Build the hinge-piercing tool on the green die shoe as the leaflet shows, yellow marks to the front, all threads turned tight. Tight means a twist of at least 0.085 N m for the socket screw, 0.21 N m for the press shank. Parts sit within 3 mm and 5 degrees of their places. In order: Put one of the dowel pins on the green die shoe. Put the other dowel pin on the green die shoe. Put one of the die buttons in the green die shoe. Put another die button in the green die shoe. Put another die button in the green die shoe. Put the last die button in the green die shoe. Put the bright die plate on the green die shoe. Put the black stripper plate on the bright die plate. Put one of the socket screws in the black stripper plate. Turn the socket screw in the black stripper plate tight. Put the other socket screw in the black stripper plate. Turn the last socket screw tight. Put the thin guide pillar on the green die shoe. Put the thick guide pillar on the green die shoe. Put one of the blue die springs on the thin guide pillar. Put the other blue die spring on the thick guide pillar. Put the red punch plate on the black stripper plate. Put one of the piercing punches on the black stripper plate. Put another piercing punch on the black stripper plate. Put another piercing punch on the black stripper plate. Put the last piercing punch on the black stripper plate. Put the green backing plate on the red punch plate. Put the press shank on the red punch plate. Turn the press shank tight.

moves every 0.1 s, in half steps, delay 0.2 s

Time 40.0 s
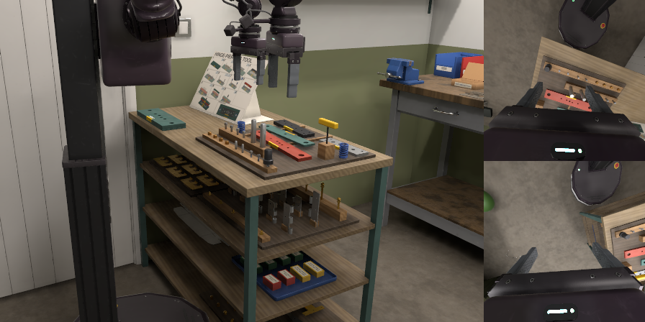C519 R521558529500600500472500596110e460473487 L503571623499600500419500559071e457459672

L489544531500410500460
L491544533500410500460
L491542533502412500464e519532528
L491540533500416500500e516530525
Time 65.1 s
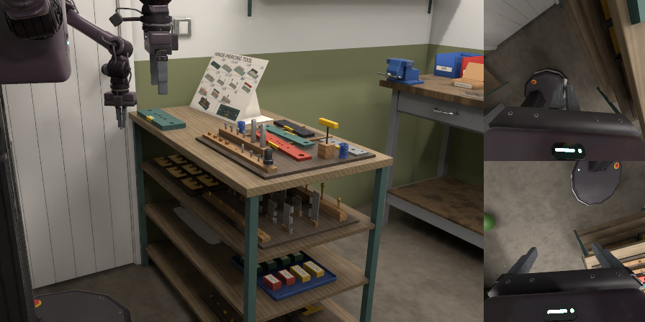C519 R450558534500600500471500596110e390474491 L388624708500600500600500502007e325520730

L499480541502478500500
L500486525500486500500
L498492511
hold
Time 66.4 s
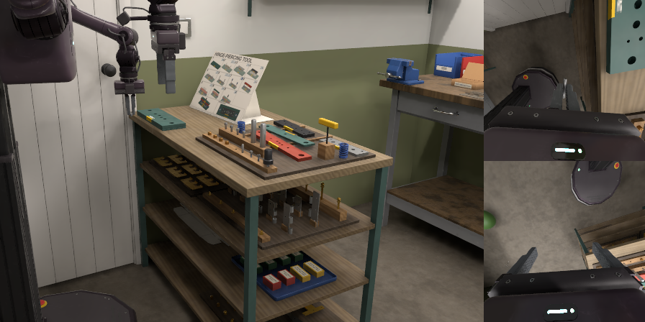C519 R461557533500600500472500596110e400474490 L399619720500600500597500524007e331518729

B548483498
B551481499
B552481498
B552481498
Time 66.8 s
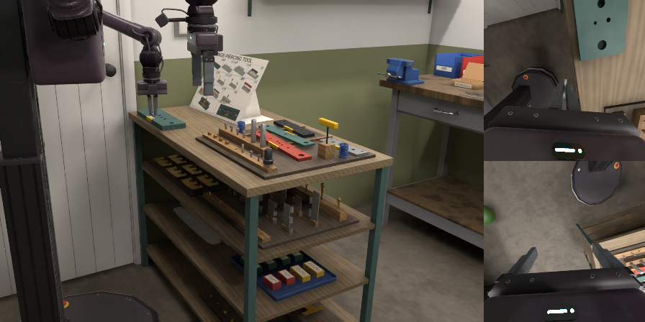C519 R481558531500600500472500596110e421474489 L421619719500600500597500523007e354518728

B550482498
B546483498
B542485498
B535487499
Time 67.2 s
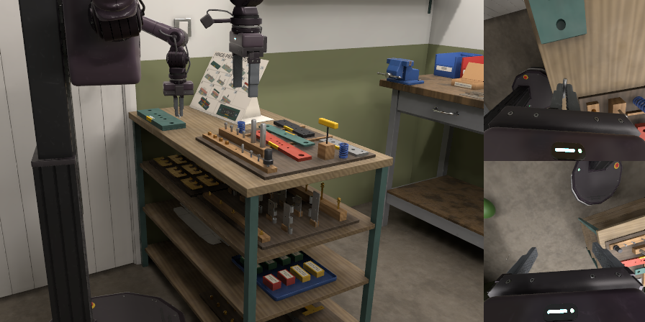C519 R505558529499600500473500596110e444474487 L445619716500600500597500523007e378518726

B527490499
B519493499
R492496500 B510497500
hold
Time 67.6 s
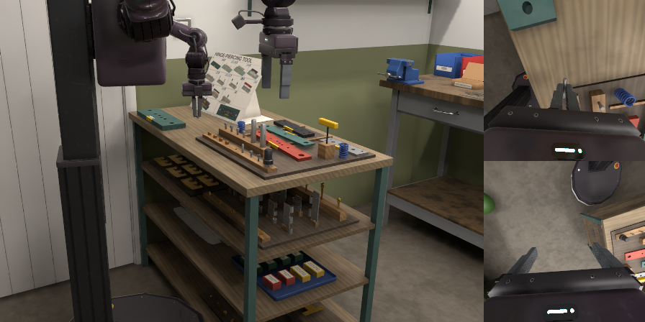C519 R518558527499600500473500596110e456474485 L459619715500600500597500522007e392518725

hold
hold
hold
hold
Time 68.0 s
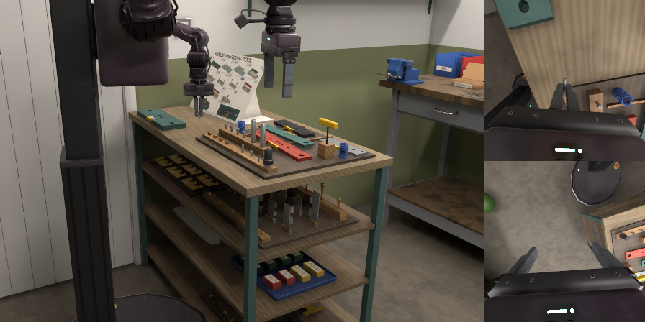C519 R517557528500600500473500596110e457474485 L458618716500600500597500523007e393518725

hold
hold
hold
hold
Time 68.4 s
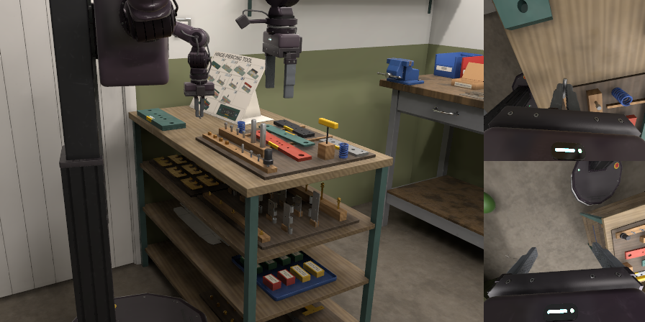C519 R519558528500600500473500596110e458474486 L459619716500600500597500522007e393518725

hold
L496510509500502500500
L490524519500506500500
L484538528500510500500
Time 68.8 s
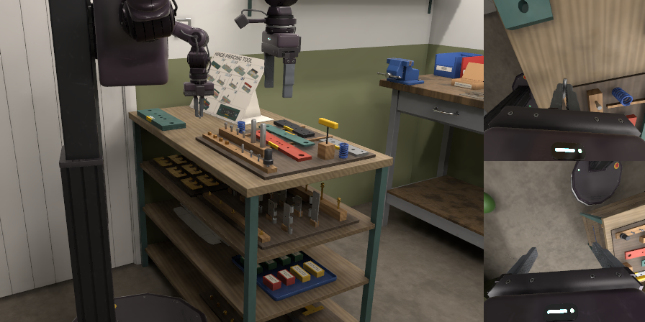C519 R518558528500600500473500596110e458474486 L459619716500600500598500522007e393518725

L481546535500512500500
L482546537500512500500
L483542533502512498500
L487534524502508500500
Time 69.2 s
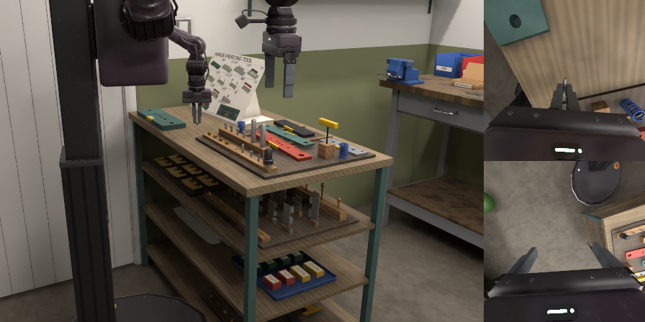C519 R518558528500600500473500596110e458474486 L456629724500600499599500514007e394519725

L491524512500504500500
L495516505500502500500
L498512502
L498510500
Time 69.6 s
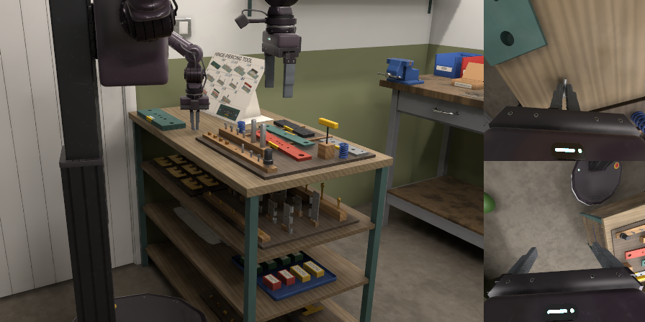C519 R518558528500600500473500596110e458474486 L454636728500600500600500509007e395520726

L498510498500500500515
hold
hold
hold
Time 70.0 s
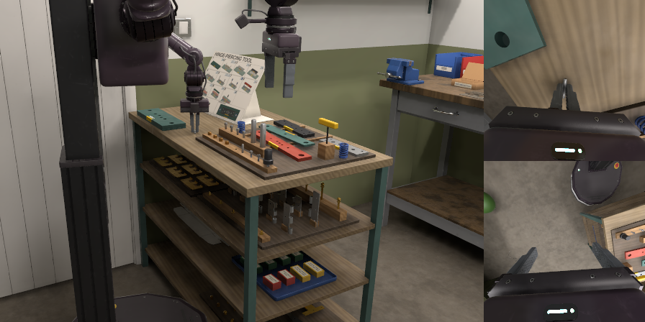C519 R518558528500600500473500596110e458474486 L454638728500600500600500509007e396521726

hold
hold
hold
L498488500
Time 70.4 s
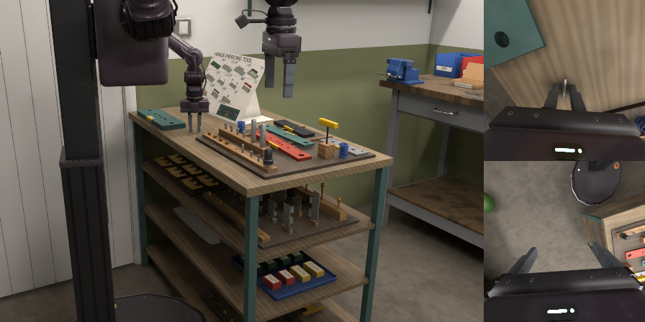C519 R518558528500600500473500596110e458474486 L454638728500600500600500509022e396521726

L498478500
L500478498
L499482496
hold
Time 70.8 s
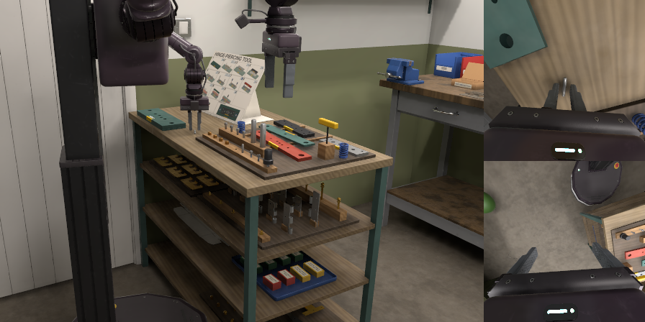C519 R518558528500600500473500596110e458474486 L454634728500600500600500509022e395520726

L498496500
hold
hold
L500498498
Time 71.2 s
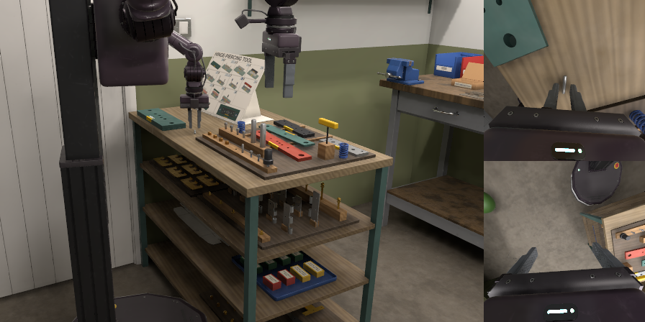C519 R518558528500600500473500596110e458474486 L454633728500600500600500509022e394519725

hold
L499498496
hold
hold
L498498498
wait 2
L498496502485500497500
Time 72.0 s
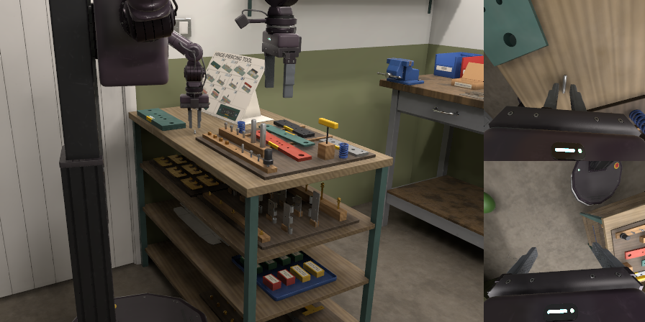C519 R518558528500600500473500596110e458474486 L454633727500600500600500509022e394519725

L498492509466500495500
L496490517448500496500
L494486520435502494500
L498484519439500493500
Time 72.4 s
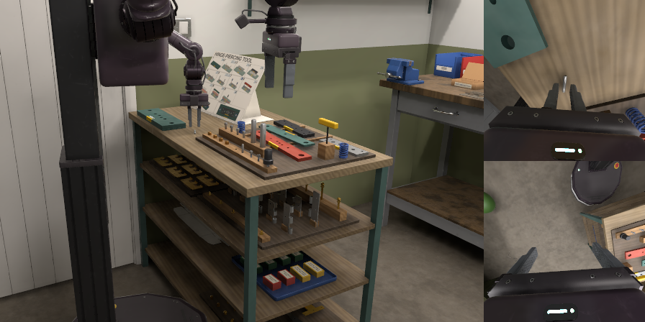C519 R518558527500600500473500596110e458474486 L453632729502597476600500509022e395520726

L499486515450498495500
L496488509454500496500e597542500
L495488505462500496500e608538498
L502484510475500498500e612534487
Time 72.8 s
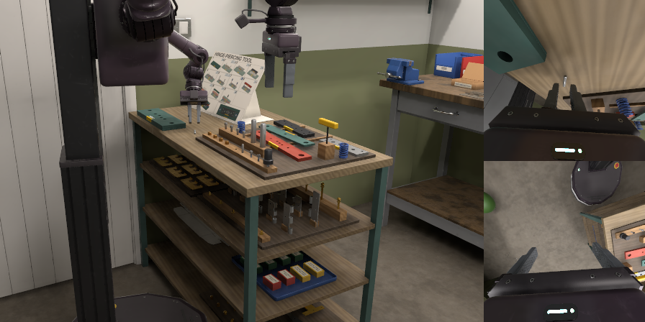C519 R518557528500600500473500596110e458474486 L452630733505579439600500509022e411528727

L502490508487500499500
hold
hold
hold
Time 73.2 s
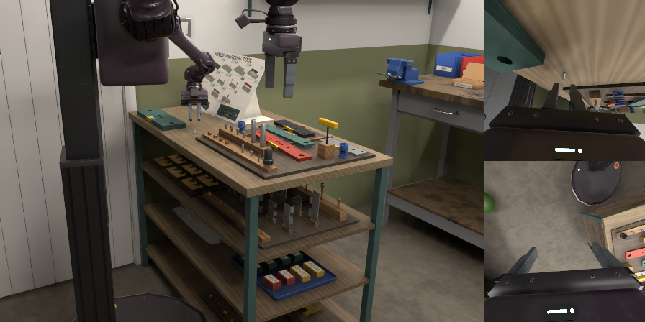C519 R519558528500600500473500596110e458474485 L453628735507571430600500509022e427533725

L497498497
hold
L501502494
L499512488
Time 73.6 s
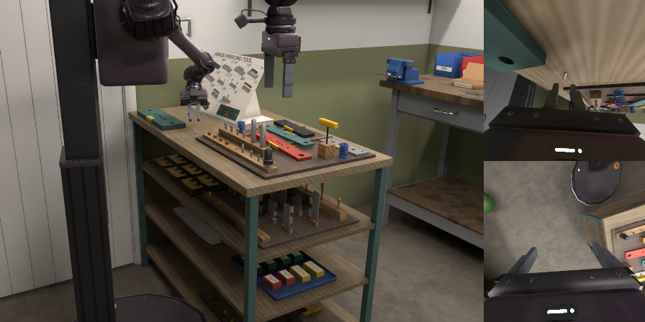C519 R518557528500600500473500596110e458474485 L453628735506571430600500509022e427533725

L498520484
L498524482e486502503
L499524480500500500500e486498503
L500520482e490500502
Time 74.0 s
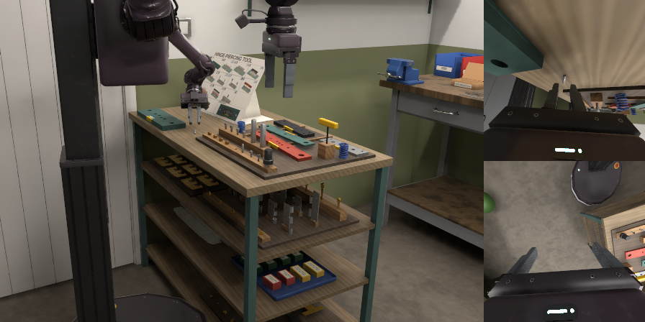C519 R518558528500600500473500596110e458474485 L453633732506571430600500509022e424534726

L500516484
L501510487
L500506490500500500478
hold
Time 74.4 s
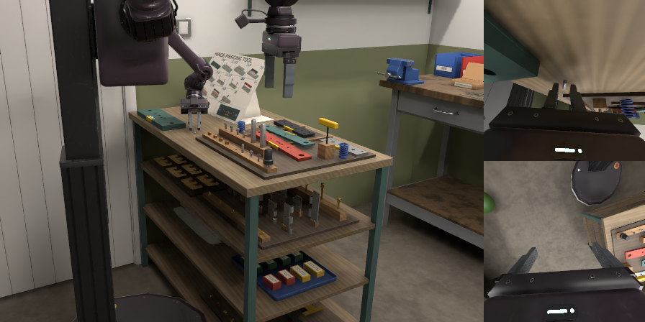C519 R518558528500600500473500596110e458474485 L453636729506571430600500509022e422534726

hold
hold
hold
hold
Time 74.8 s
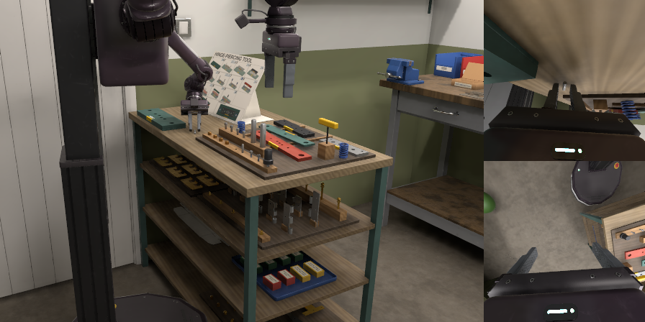C519 R518558528500600500473500596110e458474485 L453636728506571429600500509014e422534726

hold
hold
L498494498
L498482498
L498470498
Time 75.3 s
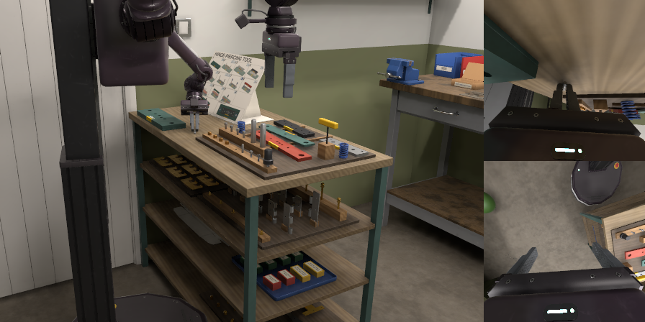C519 R518558528500600500473500596110e458474485 L453636729506571429600500509007e422534726

L500464498
L498460498
L496452501
L486452511508502498500
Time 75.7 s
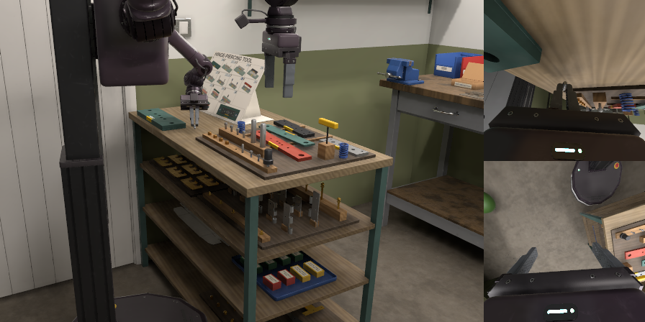C519 R518558528500600500473500596110e458474485 L453629729506571430600500509007e418530727

L470466531526506496500
L456484549539510493500
L445496564549512491500
L441502573555514489500
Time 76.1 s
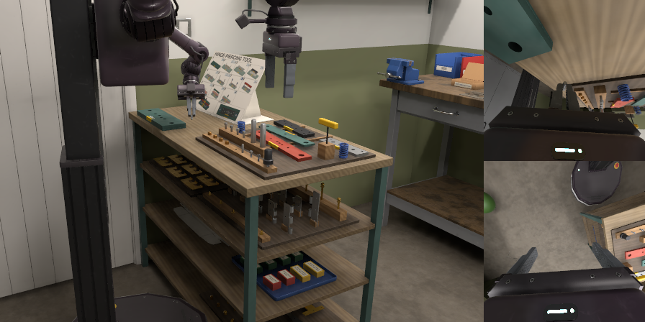C519 R518558528500600500473500596110e458474485 L448622736506582443600496504007e403522727

L444502577555514491500
L444500577555514491500e413492469
L441500575555514491500e413492460
L441500575555514489500e420486457
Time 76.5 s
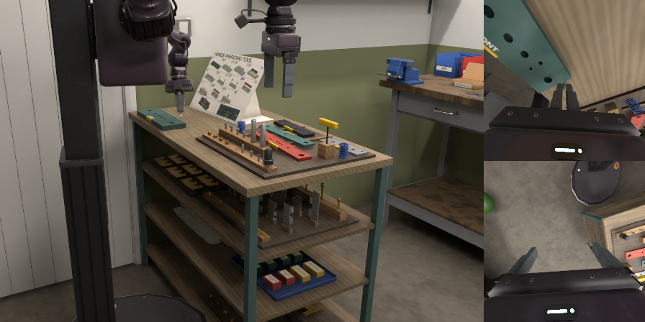C519 R518557528500600500473500596110e458474486 L435622753508598480599490490007e383518721

L439498575555514489500e426482453
L441496575555514489500e431488450
L444494577555512491500e445492455
L446492576555512491500e454496459
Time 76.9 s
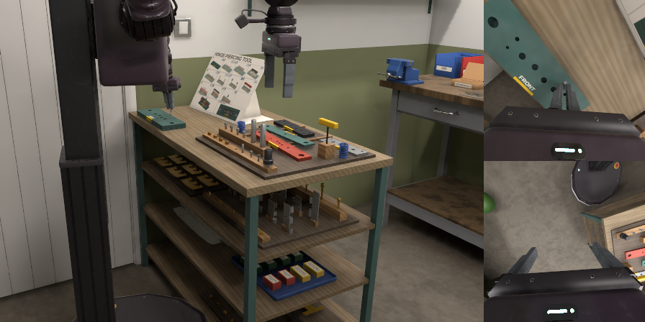C519 R518558528500600500473500596110e458474486 L422622770515597520596490475007e366515711

L447492572555514489500e460498462
L449494565551514490500e470504470
L457496553545512492500e481516482
L470502538534508494500
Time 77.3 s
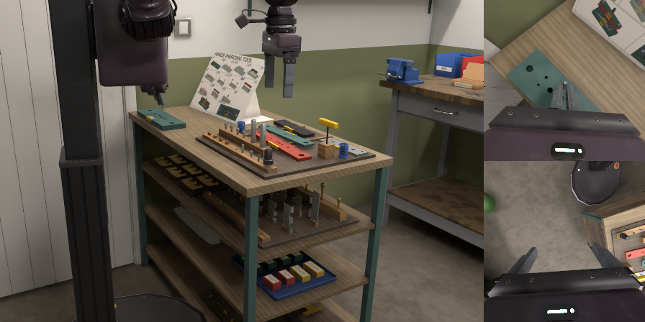C519 R518557528500600500473500596110e458473486 L411621786524580554593496463007e358515704

L482510521516504498500
L492512508
hold
hold
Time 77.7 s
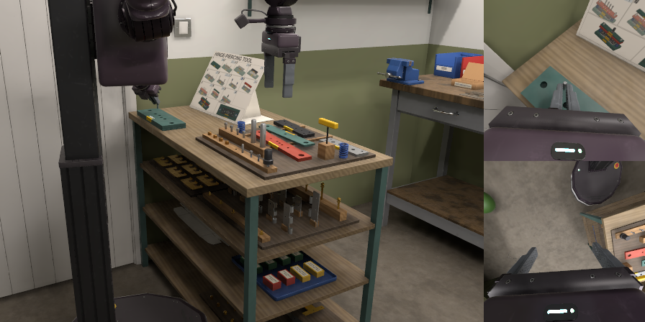C519 R518558528500600500473500596110e458473486 L406623792528571565592500460007e358518703

hold
hold
hold
L493508495
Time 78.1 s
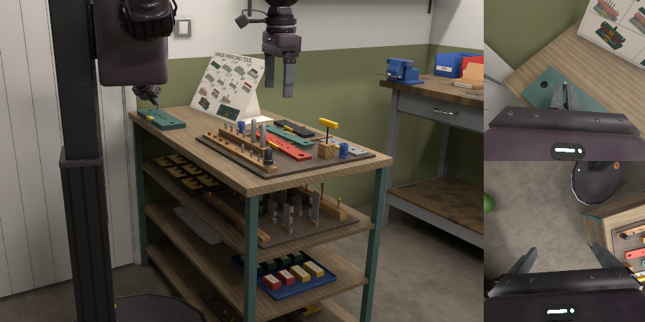C519 R518557528500600500473500596110e458473486 L406623792528571564592500460007e358518703

L488514494
L493514495
L497510497
L498508498
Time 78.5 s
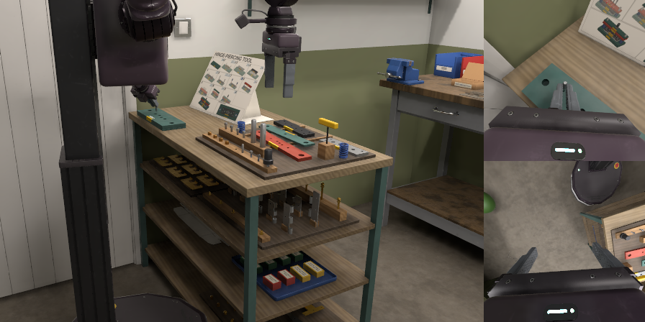C519 R518557528500600500473500596110e458473486 L405626791528571564591500460007e358519704

L498508498498500500500
hold
hold
hold
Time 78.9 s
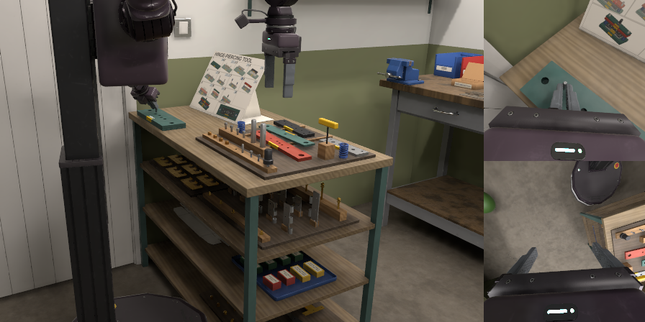C519 R518558528500600500473500596110e458473486 L405628791528572564591500460007e359520705

L499504496
L500510498
L500514498
L498512498
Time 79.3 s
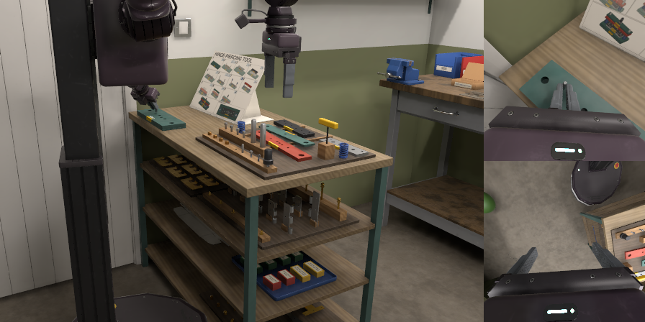C519 R518558528500600500473500596110e458473486 L405629791528572564591500460007e360521705

hold
hold
hold
L498504498500500500510
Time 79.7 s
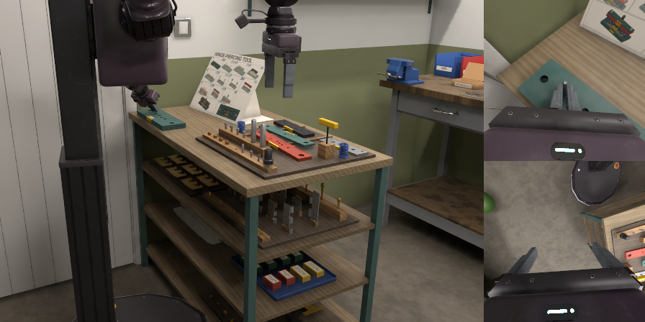C519 R518558527500600500473500596110e458473486 L405630791528571564591500460007e360522706

hold
hold
hold
L500496498
L495484489e487492487
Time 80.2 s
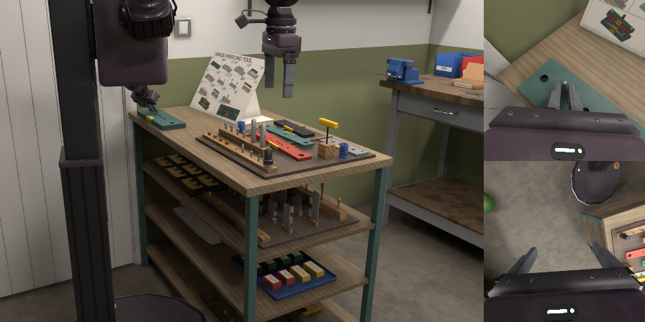C519 R518558528500600500473500596110e458473486 L405631791529571564591500460017e361522706

L491476479500500500505e479486478
L493474477
L500480473498502502500
L521488456495504503500
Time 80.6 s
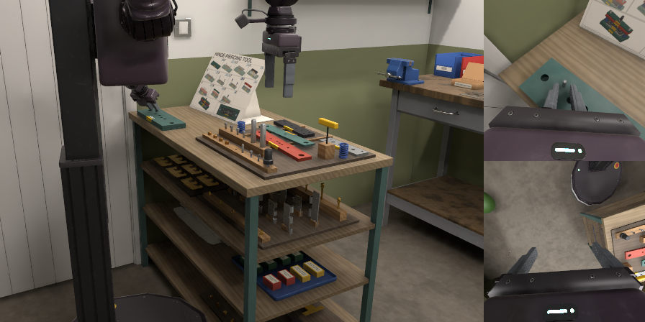C519 R518557528500600500473500596110e458473486 L404628789528571564591500460022e357520703

L541494437493508506500
L557494417492510508500e497480495
L566494403488512511500e497482495
L569492398488512511500e500486498
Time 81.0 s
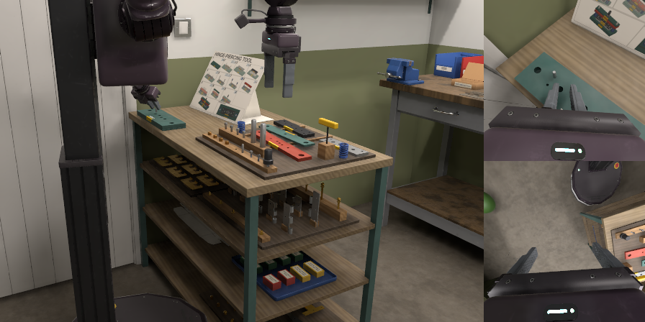C519 R518557528500600500473500596110e458473486 L410626778528575560590502456022e356515701

L568492396488512511500e505490505
L569494398488512511500e514494515
L569494398488512509500e517500519
L569494398486512509500e522510526
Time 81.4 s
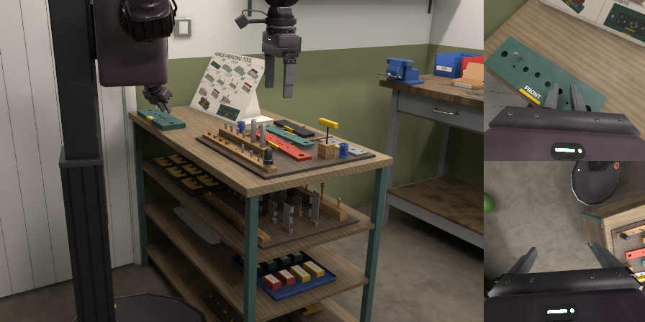C519 R518558528500600500473500596110e458473486 L426624755527582550585505447022e357512702

L569494398486512511500e535514535
L567494398488512511500e548518547
L567494398488512511500e562526554
L569492398488514511500e584528561
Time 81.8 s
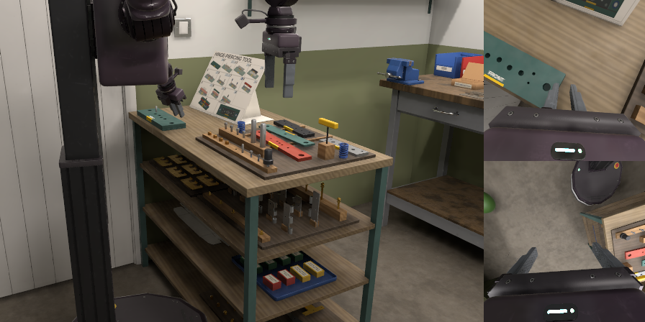C519 R518558528500600500473500596110e458474486 L441623733524589540579506439022e364515709

L569494398488514511500e612526569
L567494398488512511500
L567492400486510511500
L567492398486510511500
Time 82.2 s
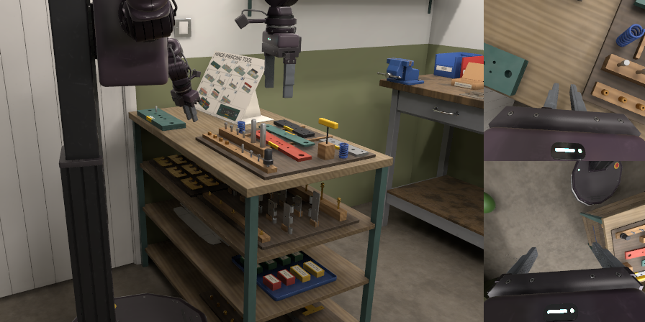C519 R518558528500600500473500596110e458474486 L457622710520593530572506431022e388520723

L567492396488512511500e675504513
L565492397488512511500e667500493
L565492399488512511500e652500475
L567492396488512511500e641502461
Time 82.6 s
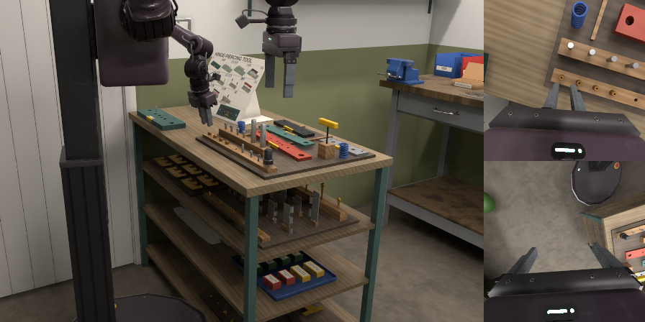C519 R518558528500600500473500596110e458473486 L472620688515597519565505424022e424521727

L567492398488512511500e625504453
L567492396486512511500e614494443
L564490401486512511500e602484435
L556490413490512509500e583486440
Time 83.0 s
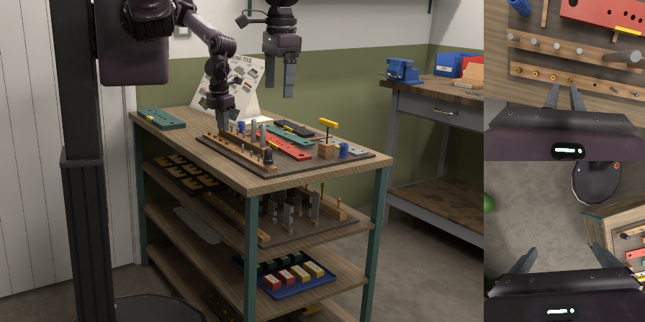C519 R518558527500600500473500596110e457474485 L487619665507599509557504418022e453521717

L545494428491510506500e560496449
L532496450493506504500
L518496471
L508498488496502501500
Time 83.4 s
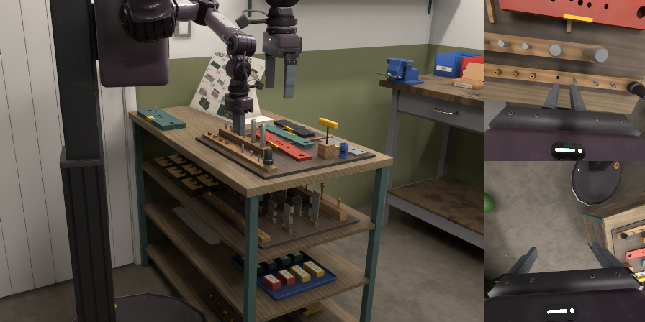C519 R519558527500600500473500596110e457474485 L499617647501600502551501414022e467520705

hold
hold
L496498501
L496502501
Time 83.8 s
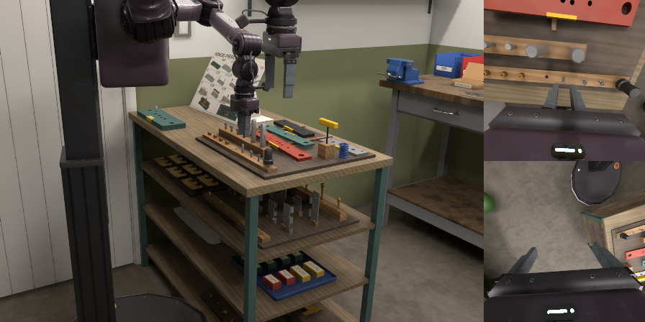C519 R518558527500600500473500596110e457474486 L501617645500600500550500413022e468520704

L496516501
L494532501
L494538501
L496540501
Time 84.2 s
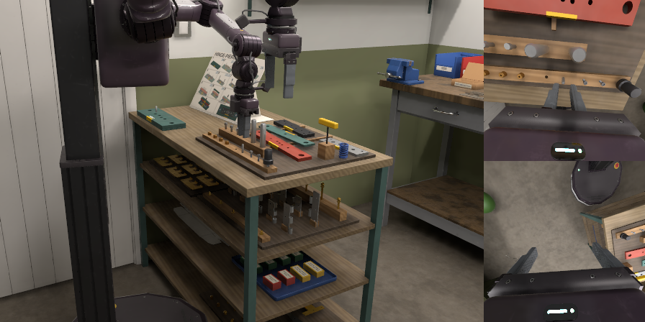C519 R518558527500600500473500596110e457474486 L501620645500600500550500413022e468522704

L496536501
L496528501502500500478
L498514502
hold
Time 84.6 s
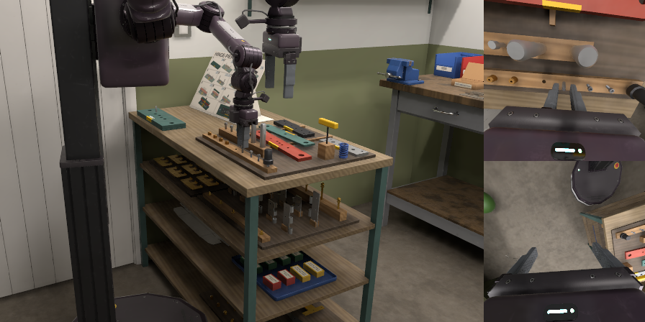C519 R518558527500600500473500596110e457474486 L500628645500600500550500413022e469526702

hold
hold
hold
L498496500
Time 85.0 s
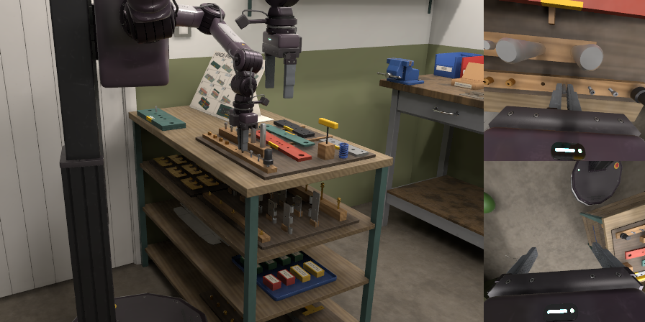C519 R518558527500600500473500596110e457474486 L501629645500600501550501413007e469527702

L498486500
L498474500
L497460503
L492454510498494498500
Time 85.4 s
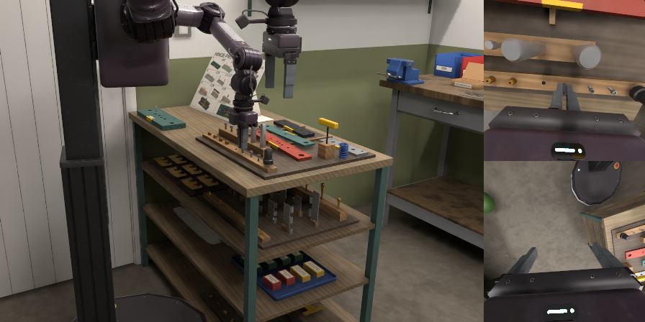C519 R518558527500600500473500596110e457474486 L500627645500600501550501413007e469525703

L474462537500472500500
L455474564500448500500
L440488588500430500500e415492569
L431498602500418500500e397492569
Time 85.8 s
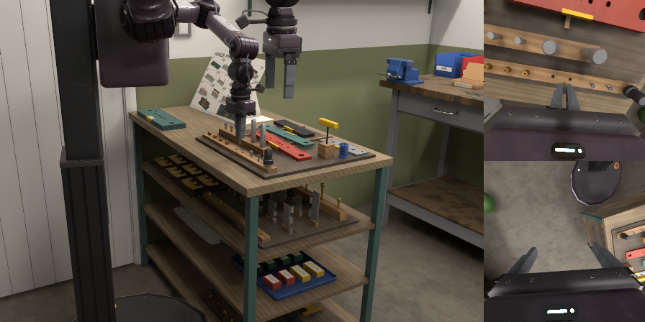C519 R519558527500600500473500596110e457474485 L496618652500600500567500426007e461522711

L426502607500414500500
L426502607500414500500
L428502605500416502500
L428502605500416502500
